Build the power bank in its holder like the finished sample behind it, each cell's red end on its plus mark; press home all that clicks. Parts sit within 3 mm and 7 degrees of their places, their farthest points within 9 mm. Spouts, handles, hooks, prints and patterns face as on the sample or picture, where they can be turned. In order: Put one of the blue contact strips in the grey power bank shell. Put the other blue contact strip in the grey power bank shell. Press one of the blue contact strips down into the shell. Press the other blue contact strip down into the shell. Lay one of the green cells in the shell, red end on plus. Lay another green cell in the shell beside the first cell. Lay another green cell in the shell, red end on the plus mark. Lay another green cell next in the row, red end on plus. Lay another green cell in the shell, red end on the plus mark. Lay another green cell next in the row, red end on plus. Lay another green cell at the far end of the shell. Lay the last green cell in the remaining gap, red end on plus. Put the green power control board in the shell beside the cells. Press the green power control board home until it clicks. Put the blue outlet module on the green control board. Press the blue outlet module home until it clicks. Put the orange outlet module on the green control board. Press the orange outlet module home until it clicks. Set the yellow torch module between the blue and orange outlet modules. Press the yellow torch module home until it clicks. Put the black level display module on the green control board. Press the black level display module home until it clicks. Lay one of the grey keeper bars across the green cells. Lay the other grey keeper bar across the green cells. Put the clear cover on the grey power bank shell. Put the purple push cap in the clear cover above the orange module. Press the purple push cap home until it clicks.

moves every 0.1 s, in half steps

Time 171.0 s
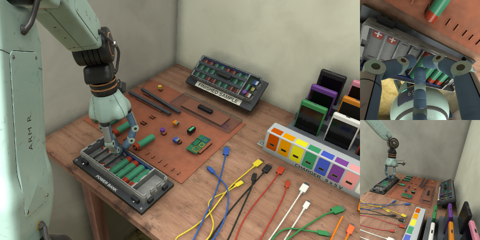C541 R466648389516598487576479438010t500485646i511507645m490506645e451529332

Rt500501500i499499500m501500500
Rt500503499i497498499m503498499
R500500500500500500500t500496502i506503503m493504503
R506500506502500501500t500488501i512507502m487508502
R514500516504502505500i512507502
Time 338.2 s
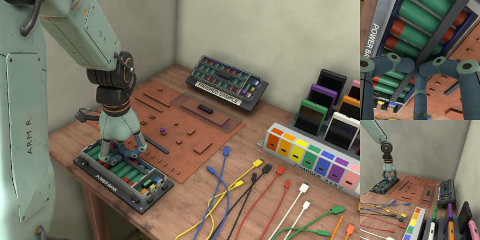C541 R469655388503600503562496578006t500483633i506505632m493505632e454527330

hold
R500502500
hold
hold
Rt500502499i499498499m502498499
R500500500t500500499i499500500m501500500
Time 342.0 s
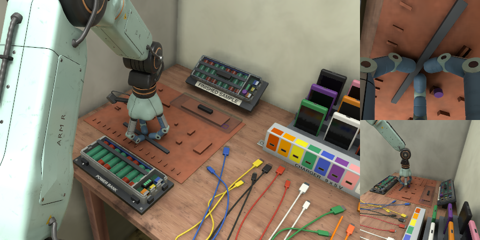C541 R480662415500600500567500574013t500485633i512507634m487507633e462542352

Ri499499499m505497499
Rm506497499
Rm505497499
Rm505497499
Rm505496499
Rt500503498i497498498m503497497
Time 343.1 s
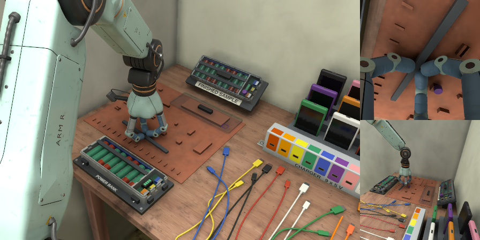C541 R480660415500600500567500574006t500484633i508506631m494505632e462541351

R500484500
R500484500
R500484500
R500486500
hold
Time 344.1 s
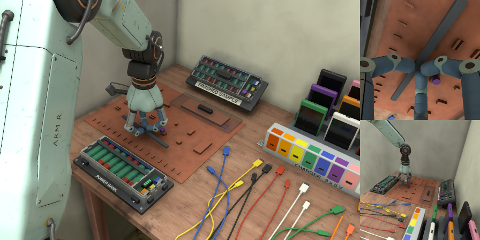C541 R480656415500600500567500574006t500484633i508506631m494506632e461539349

R498476496501500498500
R494474491
R487478475503498495500
R479484459504498493500i499496499m501496499
R473492445505498492500
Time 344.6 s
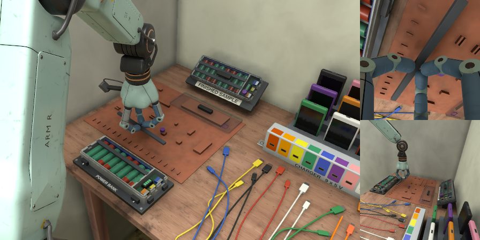C541 R477649410503600502566496575006t500484633i508506631m494505632e458534341

R469498441505498489500
R467502439505498489500
R466502437505498489500
R468502438505500489500
R470502442506500490500
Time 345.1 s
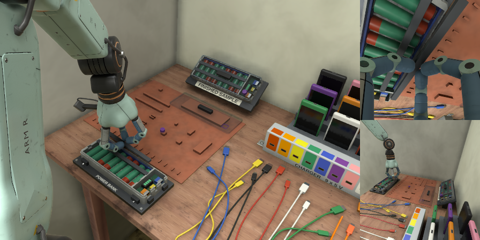C541 R470649394513599507564486575006t500484633i508506632m494505633e452526327

R474502451505498492500
R479502459503498492500
R483502471501500494500
R489500479
hold
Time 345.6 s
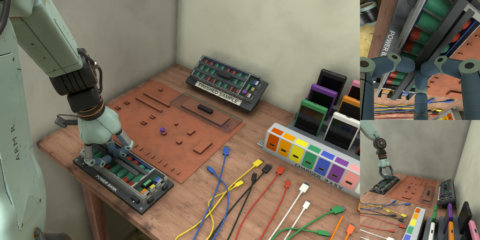C541 R464650383520597512562478575006t500484633i508506632m494505633e450523318

R499500497
hold
hold
R500504500501498498500
R500508500502498497500
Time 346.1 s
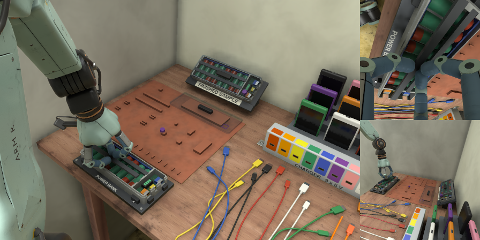C541 R464650382520597512562478575006t500484633i508506632m494505633e450523318

R500510500503500495500
R501508498
R499506497501498498500
R499504497
R499502497496498502500t500504498i498497498m503496497
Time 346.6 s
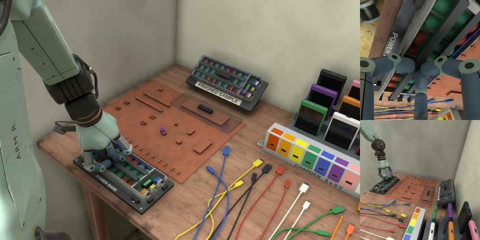C541 R464652382522597513560476576006t500484633i508506632m494505633e450524319

R500502500491500506500
R502504501486500510500
R502506501483500513500
R502504501484502514500
R501504503489502510500
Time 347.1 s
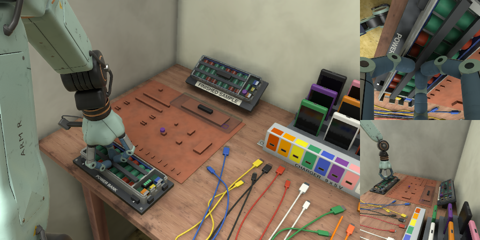C541 R464653382512599501563492577006t500484633i508506632m494505633e451525324

R499502502494500506500
R499502502499500506500
R499502502
R499502502501502503500
hold
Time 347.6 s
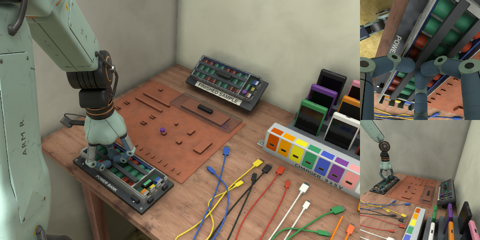C541 R464654382509600499564495577006t500484633i508506632m494505633e452526326

hold
R502500501501498503500
R501502503
R501502503
R501502503499498502500
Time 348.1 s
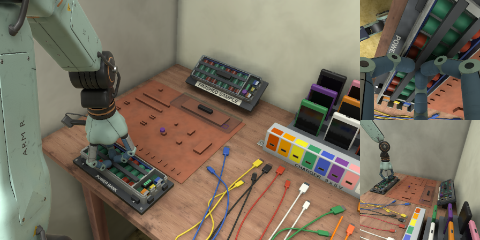C541 R464654382507600499563496578006t500484633i508506632m494505633e452526326

hold
R501502503499498502500
R501502503499498502500
hold
R502502501
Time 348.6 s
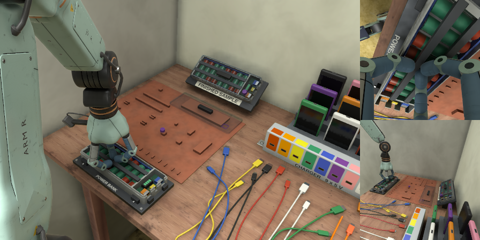C541 R464654383506600499562498579006t500484633i507506631m494505633e452526327

R502500501
R502500501499498502500
hold
R502500504
R501502503502500501500
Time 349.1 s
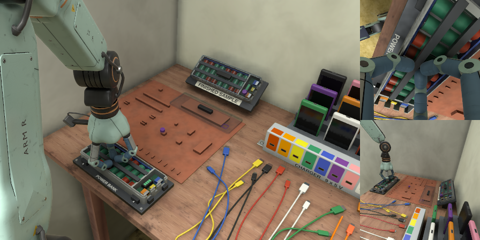C541 R464654383505600498561498579006t500483633i508505631m494505633e452526327

hold
R502502501501500503500m503497497
hold
R500504500499500502500
hold
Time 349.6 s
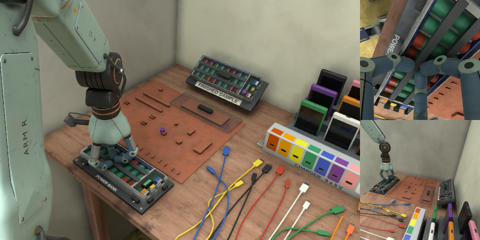C541 R464654383503600499561499579006t500483633i508505631m494505632e453526327

hold
R500500500t500504498i498499499m502498498
Rt500501499i499500499m501499499
R500498500t500499500i501500500m499500500
R500492500t500496500i503502500m497502500
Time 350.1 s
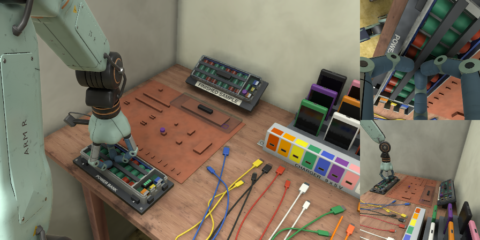C541 R464654383503600498561499579007t500482633i508505631m494505633e453526327

R503476499502500501500t500495500i505503500m495503500
R511462502i507504501m491505500
R531460510501502503500t500501499m492504500
R552468518501502503500i504502501m494502500
R552480518501502503500
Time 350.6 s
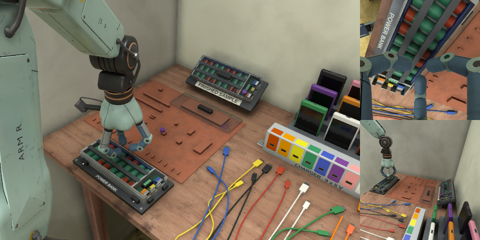C541 R472645386501600500562500578021t500480632i516509632m484509632e453525323

R538488514502502501500
R519494507
hold
R500500500500500500500
R500500500
hold
Ri501500500
Rt500493506i507504506m493504506
Rt500477514i523513515m477513515
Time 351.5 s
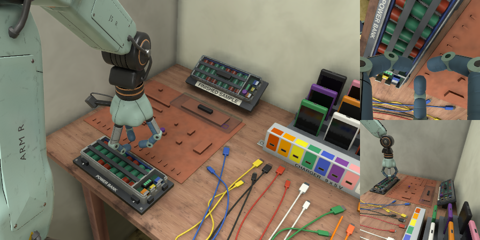C541 R476644387500600500563500578023t500480633i517510633m484510633e454525324

Rt500455516i539522516m461523516
Rt500452508i545526507m455526507
Rt500465501i531518500m469518500
Rt500480497i518511497m482510497
hold
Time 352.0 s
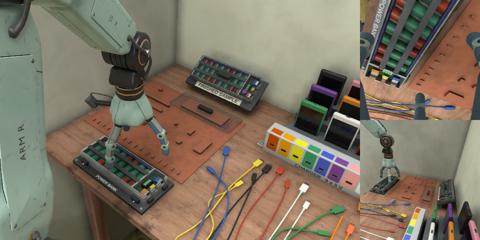C541 R476644387500600500563500578139t500423648i568539648m433539648e454525324

hold
Rt500498499i501500499
Rt500501500i498499500m502499500
R506500509t500514500i490494500m510494500
R518502521t500513500
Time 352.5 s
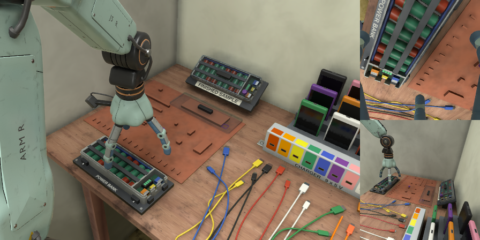C541 R476644388500600500563500578139t500423647i567539647m433538647e455525325

R532504539t500510499i491495499m509495499
R547506557t500506499i492495499m509495499
R559506572t500505500i491495500m509495500
R565506581t500505500i490494500m510494500
R570506584t500506500i490494500m510494500
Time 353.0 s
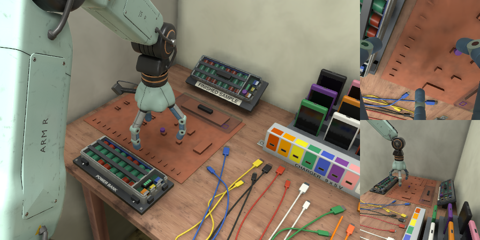C541 R489645404500600500563500578106t500437647i552530647m448530647e462533339

R570508584t500507500i490494500m510494500
R569508585t500508500i490494500m510494500
R569508585t500508500i490494500m510494500
R568506584t500508500i490494500m510494500
R567506582t500508500i490494500m511494500
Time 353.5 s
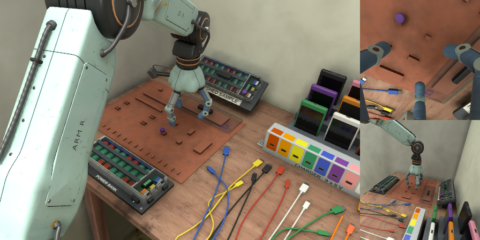C541 R506647425500600499563501578078t500447646i539522647m462522647e474549356

R566506579t500511500i489494500m511494500
R561506573t500512500i489494500m511494500
R546506559t500512500i491495500m505497500
R531504541t500512500i495497500m505497500
R518500521t500512500i497498500
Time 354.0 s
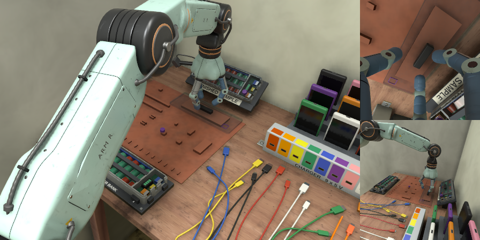C541 R522649445500600500563501578044t500466647i523514647m475514647e485570368

R507500507t500502499i495497498m505497498
Rt500501500i499499500m502499500
Rt500504499i495497498m505497498
Rt500513497i488493495m513493495
Rt500501501i501501501m499501501
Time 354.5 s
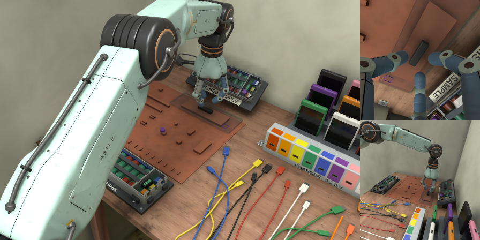C541 R523649446500600500563500578026t500476645i517510645m483510645e485571369

R500504500t500499501i505503502m495503502
R500512500t500497502
R499520502
R501528503
R502526501
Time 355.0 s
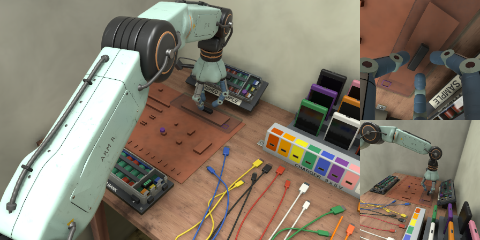C541 R523653446500600500563500578033t500475647i521512647m479512646e485573370

R500520500
R500512500
hold
hold
Rt500503500i498499500m502499500
Rt500509500i493496500m507496500
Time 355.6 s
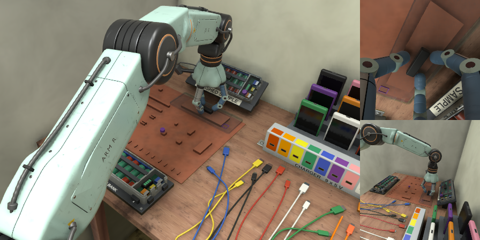C541 R523656446500600500563500578033t500476647i521512647m479512647e486574370

Rt500504498i495497498m505497498
Rt500507497i491495496m509495496
Rt500509496i488493494m512493494
Ri490494496m510494496
Rm507495497
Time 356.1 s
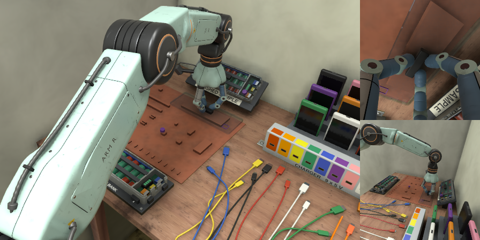C541 R523656446500600500563500578017t500483645i513509644m487508644e486574370

R500490500i493495497
R500478500497500501500
R500478500495500504500
R502490501494500506500
R502498501495500504500
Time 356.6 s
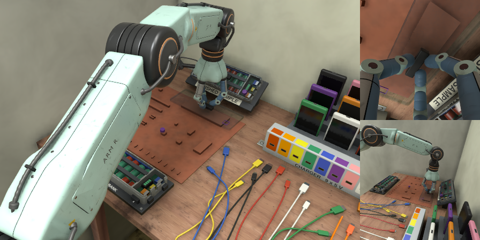C541 R523653446498600498563503578016t500483646i513509645m487508645e487576371

hold
hold
Ri497495498m504496498
hold
hold
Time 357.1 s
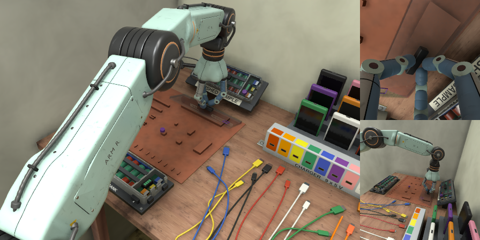C541 R523653446497600496563505578010t500484645i508508644m491508643e487577371

R500502500499500502500
R500506500
R500510500499500502500t500505499i499496499m501497499
R498512499t500504499i501498500m499498500
R498512499497500501500
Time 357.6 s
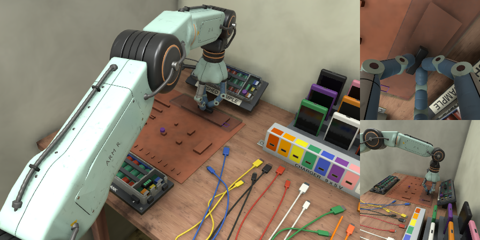C541 R523654446496600496563506578009t500484646i508507643m492507643e488579372

R500510500t500506497i499497499m501497499
R500512500499500502500t500505498i498497499
R500514500499500502500t500505498i497496498m503496498
Rt500506498i496495498m504495498
hold
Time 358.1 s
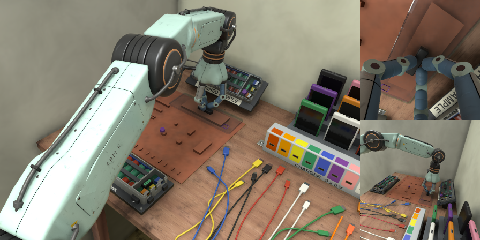C541 R523655446495600494562507578007t500486645i508507644m492507643e488581372

hold
R500506500t500504498i498496498m502496498
R500496500t500498500i504500500m496500500
R500488500504500498500t500491501i512504502m489504502
R500480500506498494500t500489502i514505503m486505503
R499480497507498493500
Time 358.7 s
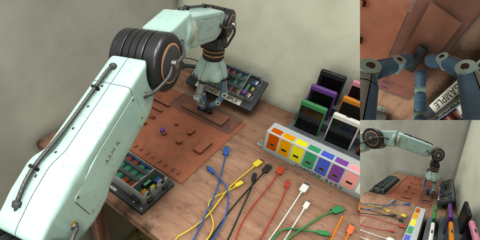C541 R523653446497600496562505578023t500479646i516510645m484510645e487577371

R498486499509498494500i505503501
hold
hold
hold
Ri501500500
